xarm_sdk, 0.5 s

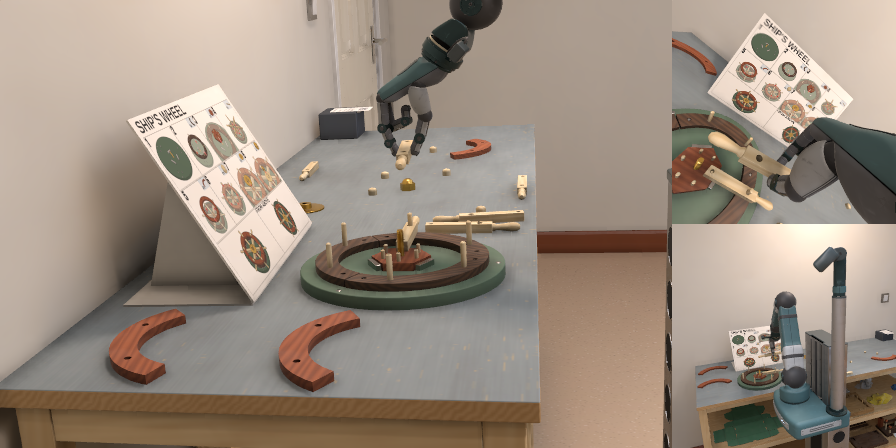R 2 -539 173, 1 0 -100, -15 -99 0, 6, tips 15 31 124, 16 60 125, 7 45 63. Base. Camera 1365 -350 417, -94 -21 -25, -20 98 -7
arm.set_servo_cartesian([2.5, -538.5, 173.3, -180.0, -0.8, -8.8])
arm.set_gripper_position(56)
arm.move_thumb(15.5, 31.4, 123.8)
arm.move_index(15.5, 60.4, 125.2)
arm.move_middle(6.6, 45.1, 62.5)
base.move(0.0, 0.0, 0.0)

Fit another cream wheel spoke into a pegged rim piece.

arm.set_servo_cartesian([1.9, -538.3, 173.6, -180.0, -0.9, -8.8])
arm.set_gripper_position(0)
arm.move_thumb(16.1, 40.4, 121.4)
arm.move_index(16.5, 51.8, 122.6)
arm.move_middle(6.5, 45.2, 62.4)
base.move(143.7, 0.0, 0.0)
